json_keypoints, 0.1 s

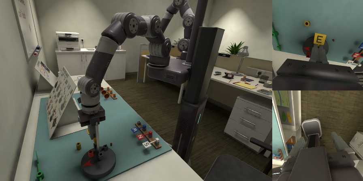R 305 -172 293, 0 0 -100, 0 -100 0, 94. L 57 652 114, -1 0 -100, -29 -96 0, 4. Base. Camera -361 903 528, 58 -72 -39, -76 -65 6
{"right": {"points": [304.8, -171.6, 412.6, 304.7, -114.7, 292.6, 304.7, -228.7, 292.6]}, "left": {"points": [57.6, 651.6, 234.3, 53.1, 640.6, 114.3, 59.9, 663.3, 114.3]}, "base": [0.0, 0.0, 0.000]}

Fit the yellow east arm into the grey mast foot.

{"right": {"points": [304.6, -170.8, 412.7, 304.5, -114.0, 292.6, 304.5, -228.0, 292.8]}, "left": {"points": [56.6, 652.2, 226.1, 52.9, 642.9, 106.1, 58.7, 662.1, 106.1]}}
